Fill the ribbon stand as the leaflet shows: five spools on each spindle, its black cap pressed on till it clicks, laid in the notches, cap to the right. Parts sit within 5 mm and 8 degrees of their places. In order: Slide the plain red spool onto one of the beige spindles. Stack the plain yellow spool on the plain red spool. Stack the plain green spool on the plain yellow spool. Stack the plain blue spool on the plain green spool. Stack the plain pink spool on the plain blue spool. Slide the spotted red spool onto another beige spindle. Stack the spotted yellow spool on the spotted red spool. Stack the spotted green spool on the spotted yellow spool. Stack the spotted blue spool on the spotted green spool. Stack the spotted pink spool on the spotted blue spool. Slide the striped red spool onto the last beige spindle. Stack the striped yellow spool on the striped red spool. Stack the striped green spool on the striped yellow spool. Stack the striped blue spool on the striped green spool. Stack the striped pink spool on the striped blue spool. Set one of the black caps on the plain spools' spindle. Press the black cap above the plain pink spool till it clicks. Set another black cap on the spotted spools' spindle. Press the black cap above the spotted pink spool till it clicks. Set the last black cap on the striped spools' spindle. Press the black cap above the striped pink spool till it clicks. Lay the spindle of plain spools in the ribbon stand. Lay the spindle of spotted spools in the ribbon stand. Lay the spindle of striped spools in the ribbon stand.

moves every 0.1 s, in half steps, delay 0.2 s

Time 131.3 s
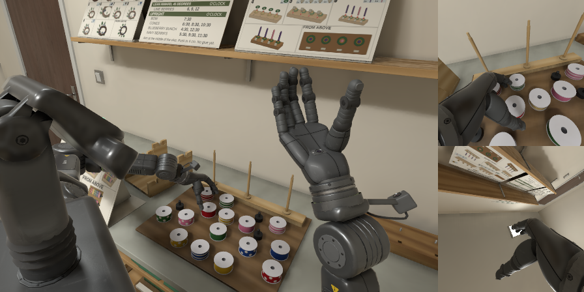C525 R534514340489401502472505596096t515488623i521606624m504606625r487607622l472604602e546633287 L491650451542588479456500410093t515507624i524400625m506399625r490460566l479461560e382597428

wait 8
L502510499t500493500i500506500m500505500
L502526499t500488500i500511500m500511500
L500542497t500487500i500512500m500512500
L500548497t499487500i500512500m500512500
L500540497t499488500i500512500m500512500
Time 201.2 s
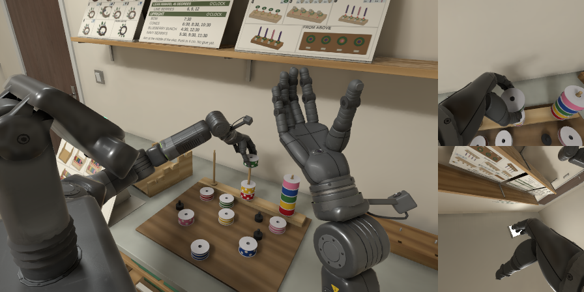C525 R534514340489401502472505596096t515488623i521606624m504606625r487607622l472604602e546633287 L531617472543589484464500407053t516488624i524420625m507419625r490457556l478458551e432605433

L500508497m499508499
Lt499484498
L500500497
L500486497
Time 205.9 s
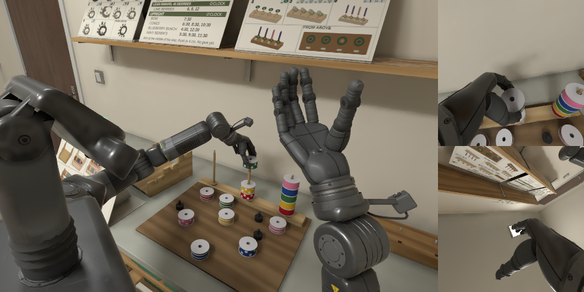C525 R535514340489401502472505596096t515488623i521606624m504606625r487607622l472604602e546633287 L531618471541590484464499407053t515488625i523420625m506419625r490457556l478458551e432605433

L499520498
L499546498
L497578497
L500590497
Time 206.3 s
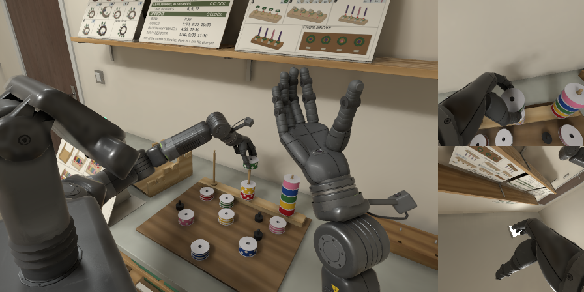C525 R535514340489401502472505596096t515488623i521606624m504606625r487607622l472604602e546633287 L531619471541590484464500407053t515488625i523420625m506419625r490457556l478458551e432606433

L500578497e486528493
L500550497
L499522496
hold
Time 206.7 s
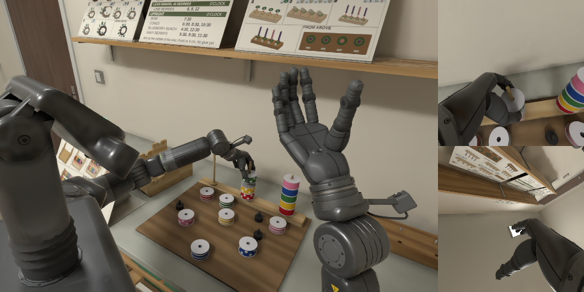C525 R535514340489401502472505596096t515488623i521606624m504606625r487607622l472604602e546633287 L531636471541590484464499407053t515488625i523420625m506419625r490457556l478458551e429612432

hold
hold
L499498498t500489499i500505500m500505500
L496496498t500496500i500502500m500502500
L486480502t500501500i500499500m500499500
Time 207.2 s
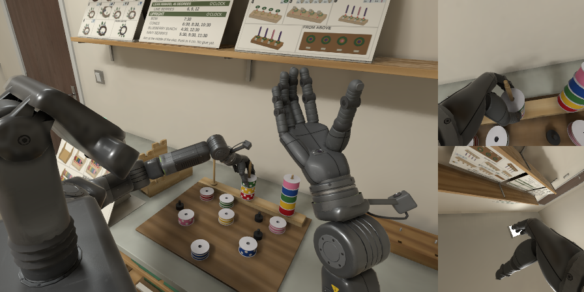C525 R535514340489401502472505596096t515488623i521606624m504606625r487607622l472604602e546633287 L531639471541590484464500407053t515488625i523420625m506419625r490457556l478458551e429613431

L474458506t500501500i500499500
L467428507t500502500i500498500m500498500
L472412498t500502500i500498500m500498500
L510416471t500505500i500495500m500494500r500501501l500501501
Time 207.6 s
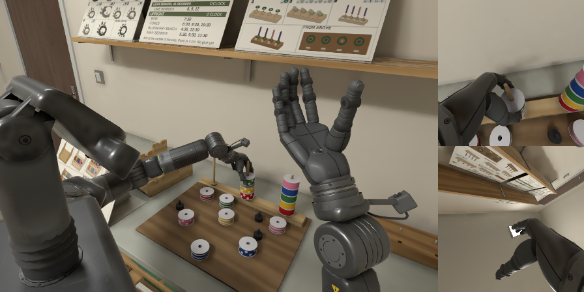C525 R535514340489401502472505596096t515488623i521606624m504606625r487607622l472604602e546633287 L529636472541590484464499407057t515489625i524418625m506418626r490457556l478458551e427612432

L550432445t500510500i500490500m500490500r500501502
L571454419500500500500t500514500i500485500m500486500r500502506l500501504
L563470407t500513500i500487500m500488500r500501505l501501504e553492492
L541496397l501501506e530504493
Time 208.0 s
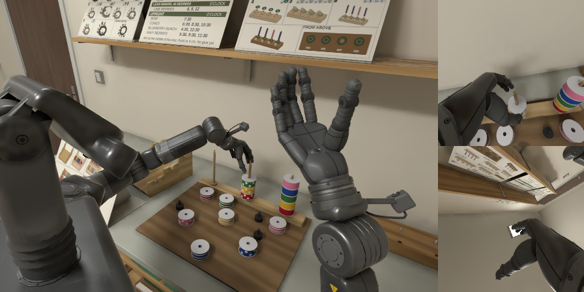C525 R534514340489401502472505596096t515488623i521606624m504606625r487607622l472604602e546633287 L530620468541590484464500407067t515494625i524412626m506412626r490458557l478459551e430607433

L519514392499500498500r500500502
L499538393499500498500r500500502l501501504
L487550398r500500502l500500502
L477562404r500500502
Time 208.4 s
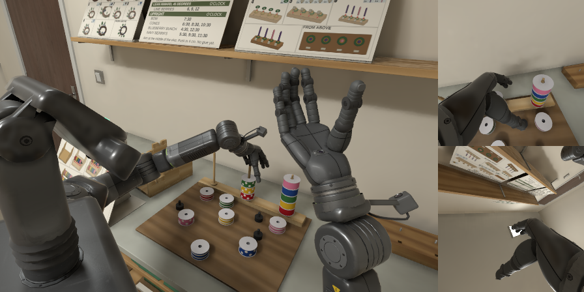C525 R535514340490401502472504596096t515488623i521606624m504606625r487607622l472604602e546633287 L539619448542590484465500406092t515507625i524399626m506400626r490459562l478461557e437608432

L468566409499502498500r500500502
L463568413
L462570414r500500502
L461570417499500498500e474536485
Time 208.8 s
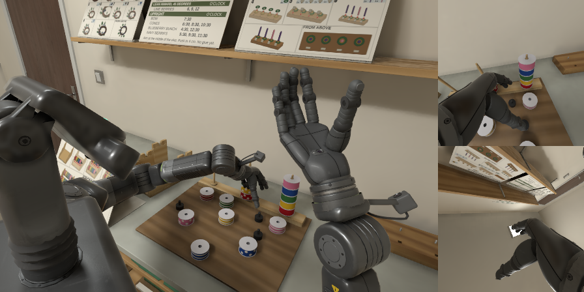C525 R535514340489401502472505596096t515488623i521606624m504606625r487607622l472604602e546633287 L535630429543589484465500406093t515507624i524399626m506400626r490459565l478461559e434616430

L464566420
L472550440
L482534457
L490516479
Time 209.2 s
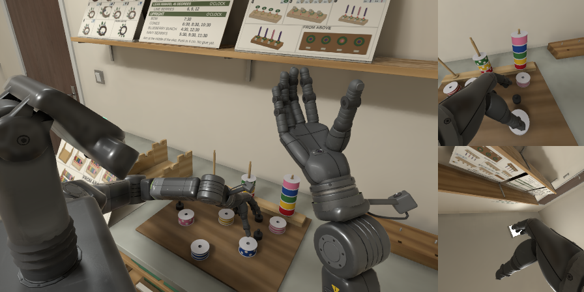C525 R535514340489401502472505596096t515488623i521606624m504606625r487607622l472604602e546633287 L528645412544588484465500406093t515507624i524399626m506400626r490459566l478461559e428624427

L495508488
hold
hold
hold
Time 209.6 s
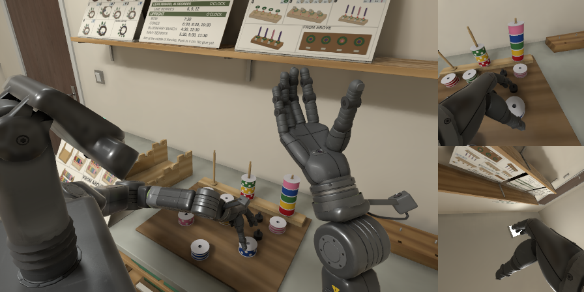C525 R535514340490401502472505596096t515488623i521606624m504606625r487607622l472604602e546633287 L525650406544588483465500406093t515507624i524399626m506400626r490459566l478461559e427628425

hold
hold
L498498501
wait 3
L499510498t500495500i500505500m500504500
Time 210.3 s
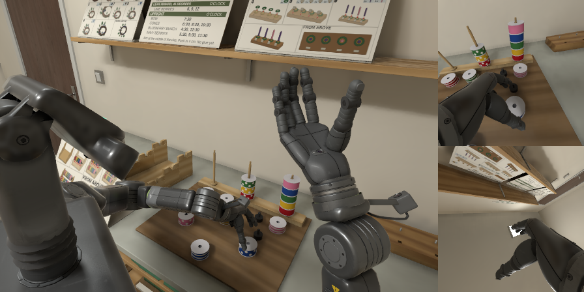C525 R535514340489401502472505596096t515488623i521606624m504606625r487607622l472604602e546633287 L525650407544588483465500406093t515507624i524399626m506400626r490459566l478461559e427628425

L499526498t500490500i500511500m500510500
L499542498t500489500i500511500m500511500
L499546498t500490500i500510500m500511500
L499540498t500490500i500510500m500512500
L499526498t500490500i500510500m500510500
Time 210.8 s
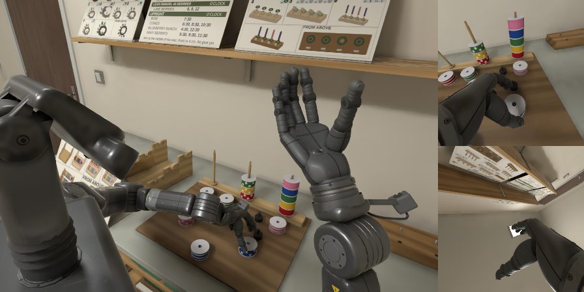C525 R535514340489401502472505596096t515488623i521606624m504606625r487607622l472604602e546633287 L525655407544588483465500406074t515498625i524409626m506409626r490459566l478461559e425630424

Lt500492500i500503500m500505500e497498503
Lt500502500
L499500498t501491499i499506499m500507498r500500498l501500499
Lt501478497i499513498m500513497r500500497l501500497
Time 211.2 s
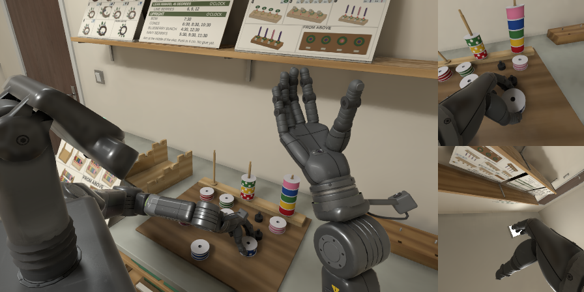C525 R535514340489401502472505596096t515488623i521606624m504606625r487607622l472604602e546633287 L525661407544588483465500406055t515489625i524419626m506419626r490459566l478461559e424631423

Lt502468493i499516497m499516495
L499494498t501472495i499513498m499514497r500500497
L499476498t501474495i499513498r500500497l501500498
L500450500t500478497i499511499m500512498l501499498
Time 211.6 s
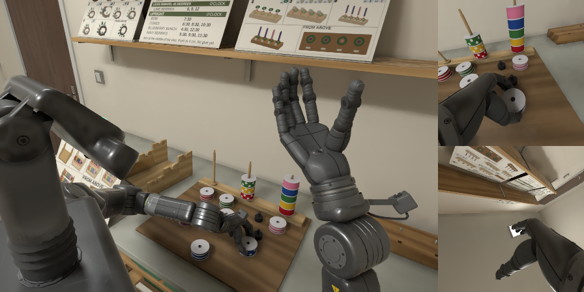C525 R535514340489401502472505596096t515488623i521606624m504606625r487607622l472604602e546633287 L525661407544588483465500406052t516488625i524421625m506421625r490459564l479461557e424631423

L501422510t500482497i499510499m500511498r500500497l500499498
L502406524501500502500t500485498i499508499m500509498l500500498
L504408549t500488499i499507500m500508499r500499497l500500498
L508418572t500489499i500505500m500507499l500499498e499448527
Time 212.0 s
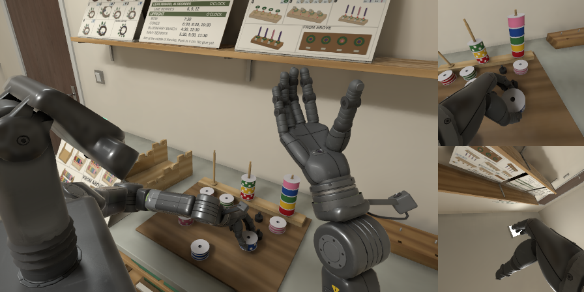C525 R535514340489401502472505596096t515488623i521606624m504606625r487607622l472604602e546633287 L525653408544588483465500406052t515488625i524421625m506421625r490460561l479460555e425628425

L507428586m500506499r500499497l500499498
L507430589t500489499
L507430589501500502500r499499498l500499499
L507432589
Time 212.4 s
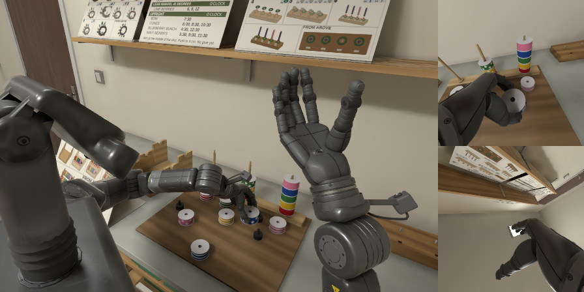C525 R535514340490401502472505596096t515488623i521606624m504606625r487607622l472604602e546633287 L527636421543589484465500406053t515489624i524421626m506421626r490459558l479459552e426619430

L507436589r500498499
L507438591
L508440593
L509442594501500502500
